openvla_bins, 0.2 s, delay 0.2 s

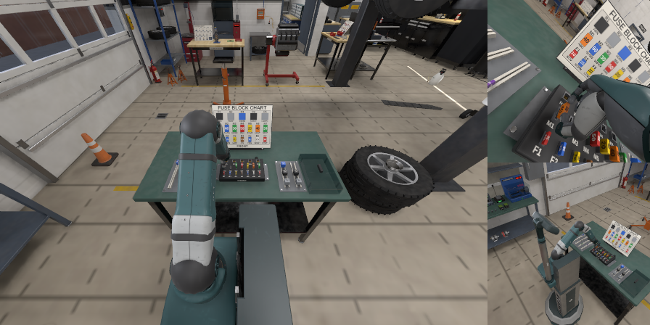R -117 9 1006, 0 69 73, 3 -73 69, 14, tips 18 26 107, 18 66 108, 7 45 63. Base. Head -90 47. Camera 817, 0 -69 -73

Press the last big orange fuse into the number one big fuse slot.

128 131 131 129 128 128 0 129 129 127 128 127 127 128 128 128 128 128 128 128 128
